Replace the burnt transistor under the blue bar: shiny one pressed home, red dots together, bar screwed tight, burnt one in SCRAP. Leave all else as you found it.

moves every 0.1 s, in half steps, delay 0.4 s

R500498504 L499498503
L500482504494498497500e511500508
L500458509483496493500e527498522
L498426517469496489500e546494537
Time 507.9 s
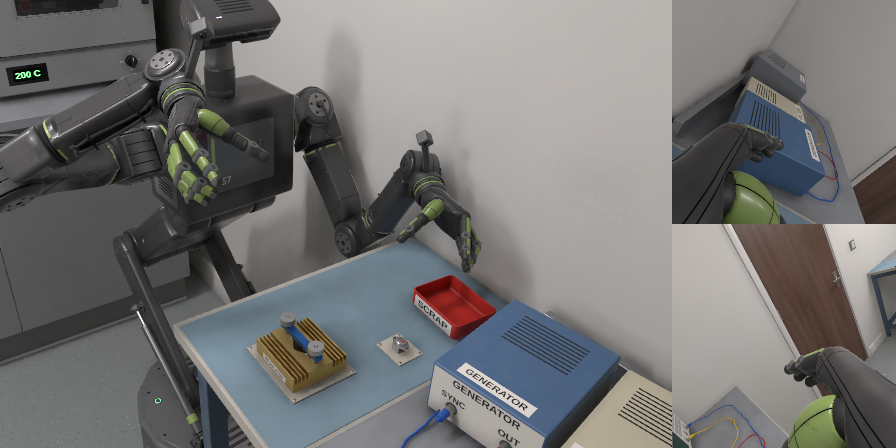C530 R472588437581541458459489409096t515488623i521606624m504606625r487607622l472604602e380609462 L548643480457530415411500545096t515512623i521394624m504394625r487393622l472396602e521694565

L493398526459494483500e559488548
L488384538453494479500e562482549
L505496504498500501500
L502498504
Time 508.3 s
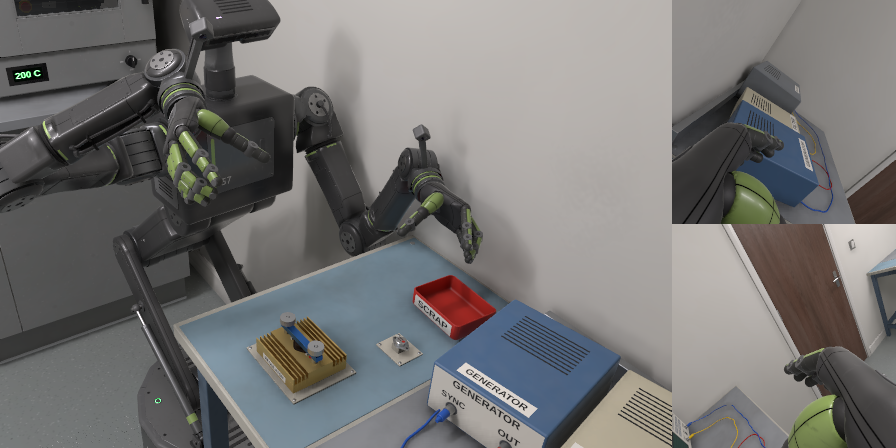C530 R472588437581541458459489409096t515488623i521606624m504606625r487607622l472604602e380609462 L547635481460521411410509543096t515512623i521394624m504394625r487393622l472396602e526694569

hold
hold
hold
B500498502
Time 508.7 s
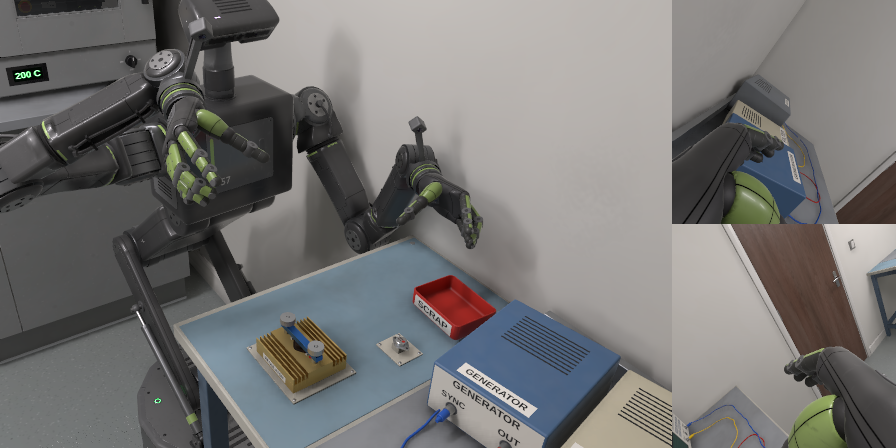C530 R472588437581541458459489409096t515488623i521606624m504606625r487607622l472604602e380609462 L547633481460519410410511543096t515512623i521394624m504394625r487393622l472396602e527693570

B498490511
B496478526
B494465542
B493454554
B492446562
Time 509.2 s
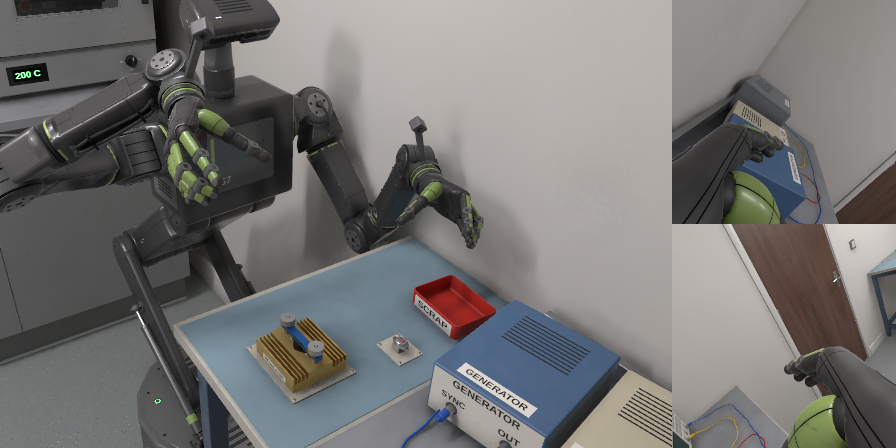C530 R474588437582541459460489409096t515488623i521606624m504606625r487607622l472604602e380609460 L548633482461519410410510541096t515512623i521394624m504394625r487393622l472396602e525694570

B491443566
B492443567
B492446565
B493452557
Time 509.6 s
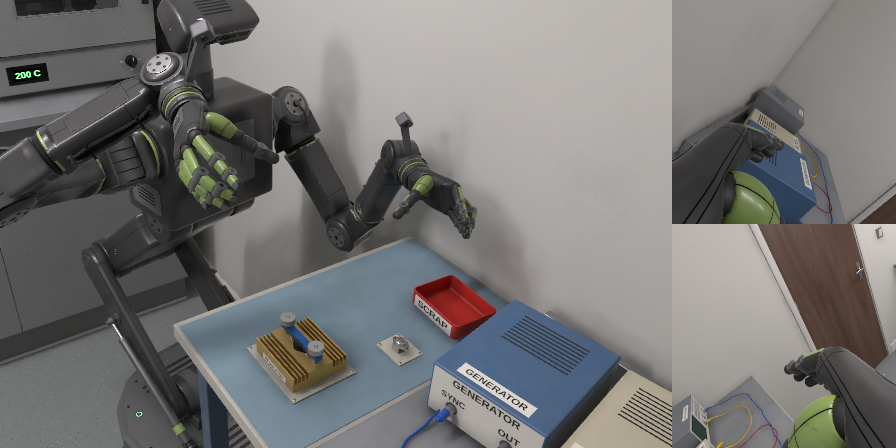C530 R478588434587541472474489404096t515488623i521606624m504606625r487607622l472604602e383610443 L544633489475519405404511527096t515512623i521394624m504394625r487393622l472396602e510694573

B494461546
B496473532
B498486517
hold
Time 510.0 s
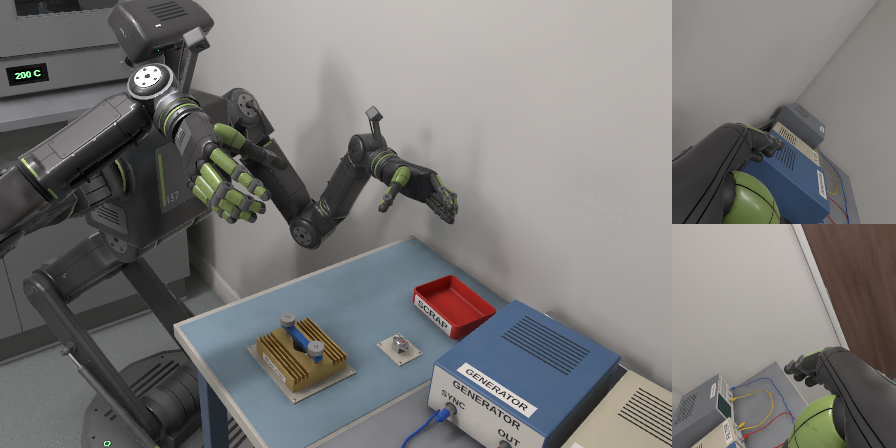C530 R484588430590541488491490401096t515488623i521606624m504606625r487607622l472604602e388609426 L540633497492520402401511511096t515512623i521394624m504394625r487393622l472396602e494694573

hold
hold
hold
hold
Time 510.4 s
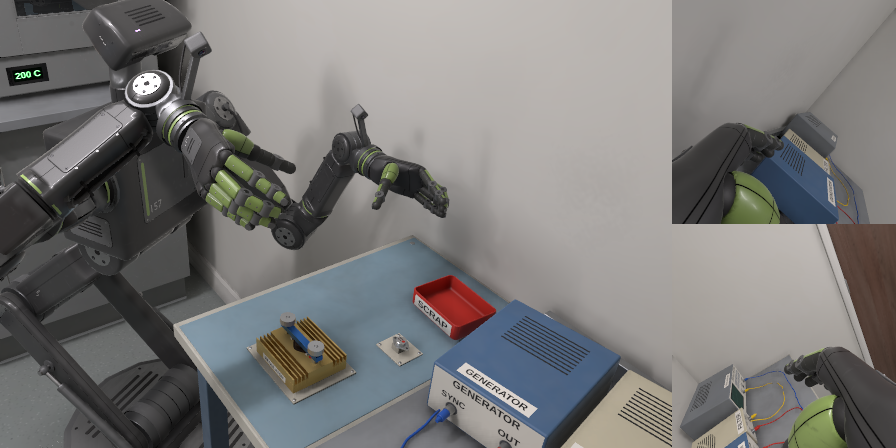C530 R487588429591541495499489401096t515488623i521606624m504606625r487607622l472604602e394609415 L538633500500519402401511502096t515512623i521394624m504394625r487393622l472396602e483694573

hold
hold
hold
L497476515494498492500e511498526
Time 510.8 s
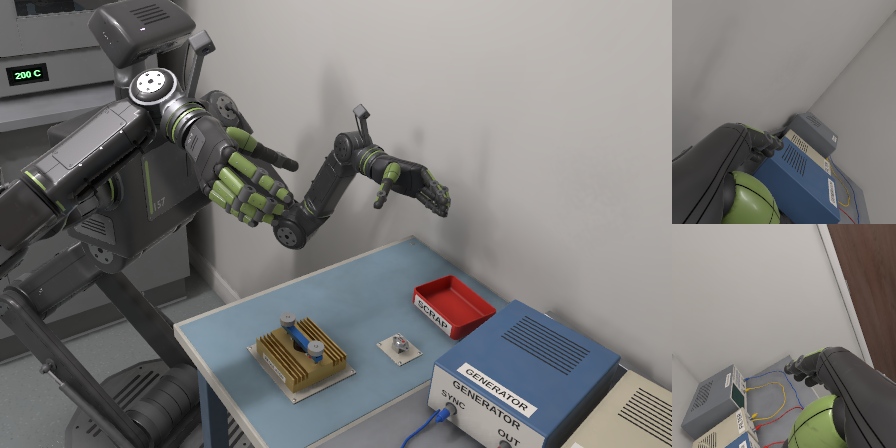C530 R488588430591541495499489401096t515488623i521606624m504606625r487607622l472604602e393609415 L538633500499519402401510503096t515512623i521394624m504394625r487393622l472396602e484694573

L491452527486496482500e521494554
L484426542478494471500e518494556
L473410552474492464500e504500534
L462406558473492460500
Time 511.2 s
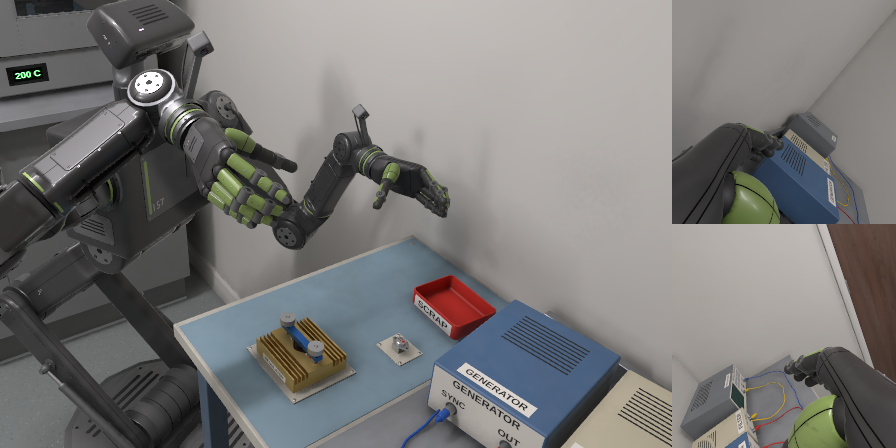C530 R488588429591541495499489401096t515488623i521606624m504606625r487607622l472604602e393609415 L538633500500519402401511502096t515512623i521394624m504394625r487393622l472396602e484694572

L455408557473494460500
L447412559474494459500
L438416559474496459500
L431424558475498461500
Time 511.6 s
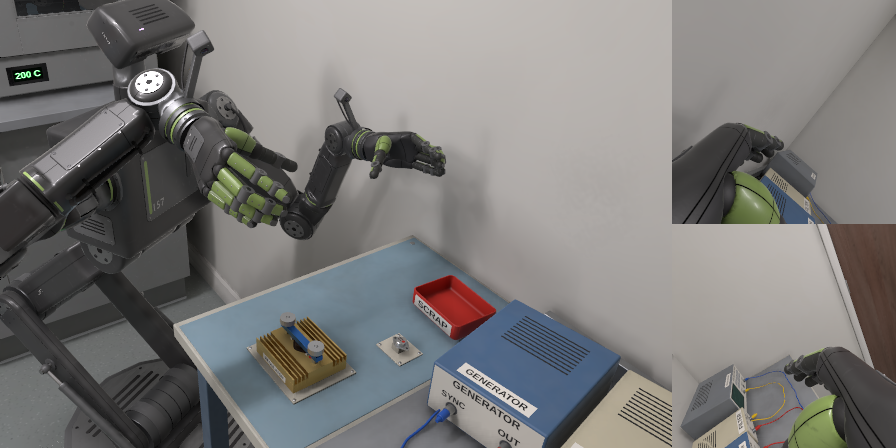C530 R487588430591541495499489401096t515488623i521606624m504606625r487607622l472604602e393609415 L534616509507502400406533494096t515512623i521394624m504394625r487393622l472396602e487693582

L427430556476498463500
L437446544482498469500
L453464531488500477500
L475482517494500488500
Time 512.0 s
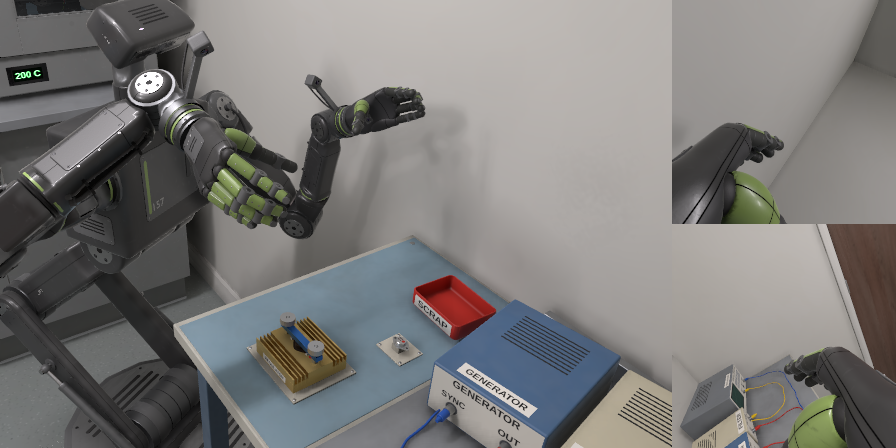C530 R488588429591541495499489401096t515488623i521606624m504606625r487607622l472604602e393609415 L520595523508478403422559481096t515512623i521394624m504394625r487393622l472396602e486694585

L490492507495502496500
hold
hold
hold
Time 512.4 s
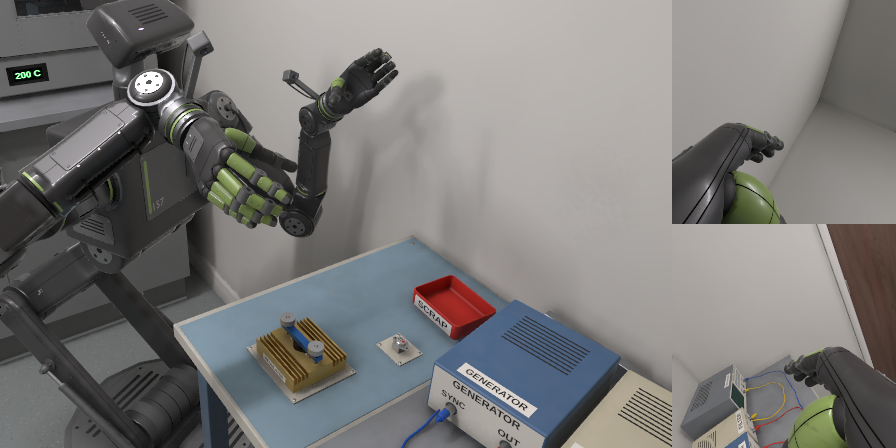C530 R487588430591541495499489401096t515488623i521606624m504606625r487607622l472604602e393609415 L511587530504468405433570474096t515512623i521394624m504394625r487393622l472396602e486694586

hold
L500498504
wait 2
L497498504
hold
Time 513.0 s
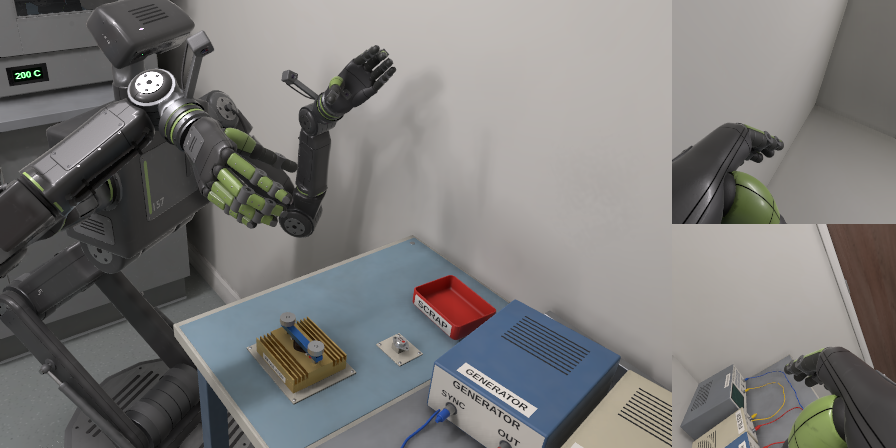C530 R487588430591541495499489401096t515488623i521606624m504606625r487607622l472604602e393609415 L510586530503467406433570474096t515512623i521394624m504394625r487393622l472396602e486694586

hold
hold
Ri501500500r500492501l500499501
Ri502500500m501500500r500462496l502480507
Rm502500500r502437471l505448499
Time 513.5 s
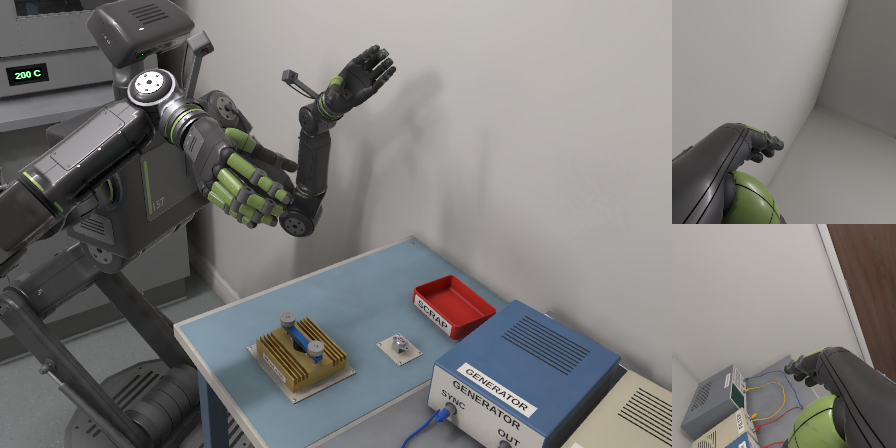C530 R487588430591541495499489401096t515488623i521606624m504606625r487607622l472604602e393609415 L510586530503467406433570474096t515512623i521394624m504394625r487393622l472396602e486694586

Ri502500500m502500500r502445450l507437472
Rr502471450l505457452
Rr501494471
Rl500500480
Rr501501497
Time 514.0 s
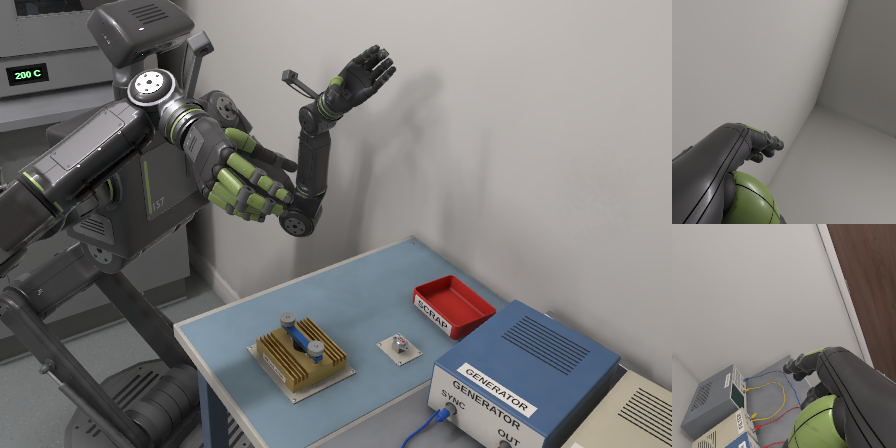C530 R487588430591541495499489401096t515488623i523605624m505606625r488555608l475568608e393609415 L510586530503467406433570474096t515512623i521394624m504394625r487393622l472396602e486694586

Rt500511501i500485501m500488500l501500498
R499494503t500512501
Rt500513501i500487500m500488500
Rt500512500i500490500m500488500
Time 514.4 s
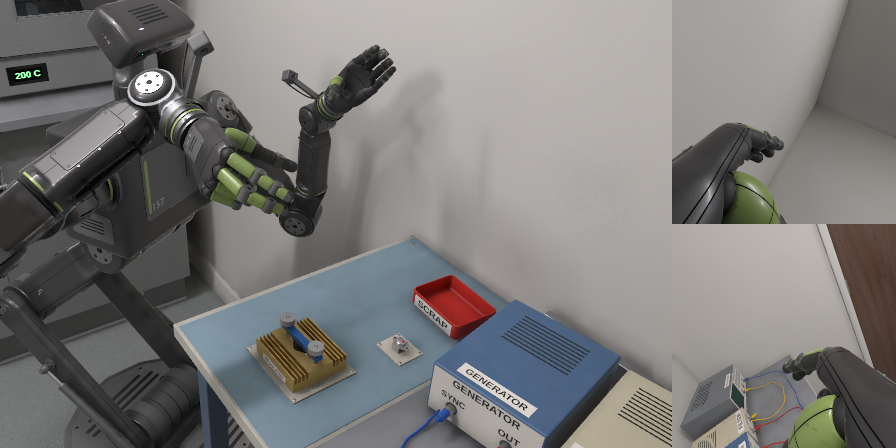C530 R487588430591541495499489401096t515488623i524605624m506606625r490540567l478539561e393609415 L510586530503467406433570474096t515512623i521394624m504394625r487393622l472396602e486694586

Rt500513500i500488500m500488500
Rt500512500i500488500m500488500
Rt500511500i500489500m500488500
Rt500510500i500495500m500490500
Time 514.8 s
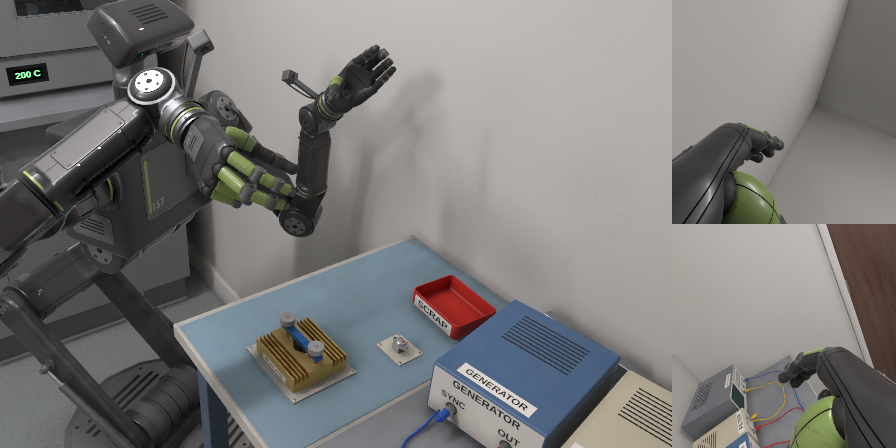C530 R488588430591541495499489401076t515501624i524590625m506594625r491540566l479539560e393609415 L510586530503467406433570474096t515512623i521394624m504394625r487393622l472396602e486694586

Rt500503500i500496500m500495500
R496496505t500502500m500497500
Rt500501500i500497500
R497496504t501512498i499493499m500493498r499500498l500500498
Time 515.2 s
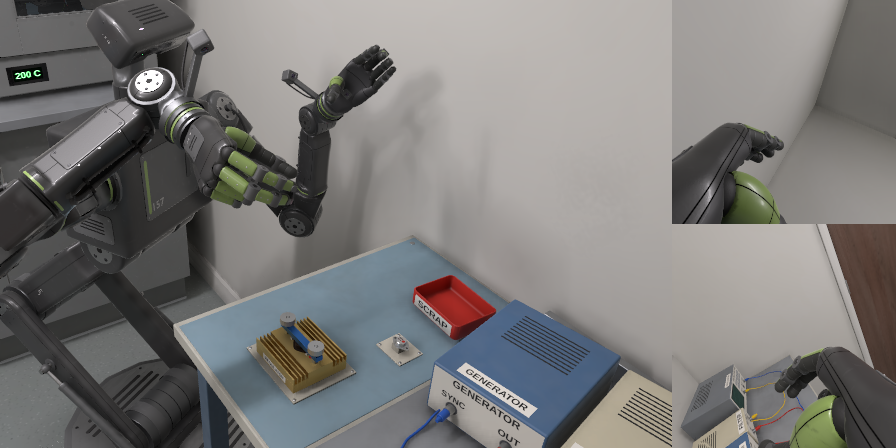C530 R488588430591541495499489401044t515516624i524575626m506576625r491540566l479539560e393609415 L510586530503467406433570474096t515512623i521394624m504394625r487393622l472396602e486694586

Rt500505499i500498499m500497499r499500500l500500499
Rt499500500i500502500m500501500
Rt499495501r500500501l500500501
R500498504
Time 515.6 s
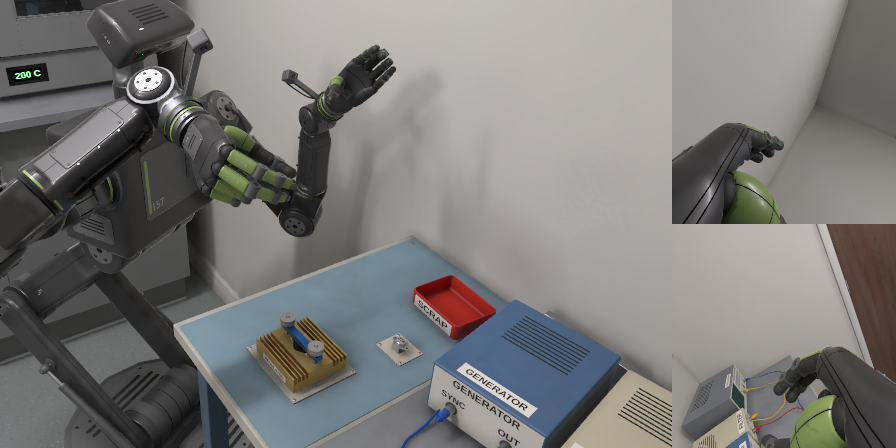C530 R487587430591541495499489401039t515519624i524572625m506574625r491541566l479539560e393609415 L510586530503467406433570474096t515512623i521394624m504394625r487393622l472396602e486694586

R505504509504496500500
R512512514512492501500
R519520519516490501500
R523526526521486501500e504504500
